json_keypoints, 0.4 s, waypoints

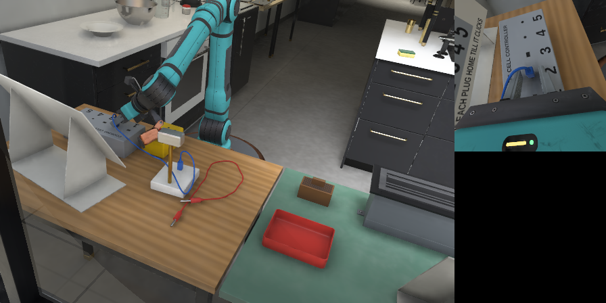R 567 -303 94, -22 -68 -69, -95 31 0, 34. Base. Camera 1673 103 713, -85 -2 -52, -8 99 11
{"arm": {"points": [593.8, -220.5, 177.7, 592.7, -311.0, 94.4, 541.5, -294.4, 94.4]}, "base": [0.0, 0.0, 0.000]}

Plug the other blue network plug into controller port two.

{"arm": {"points": [622.5, -188.0, 324.4, 608.5, -250.3, 219.3, 566.0, -217.1, 219.1]}, "base": [0.0, 0.1, 0.000]}
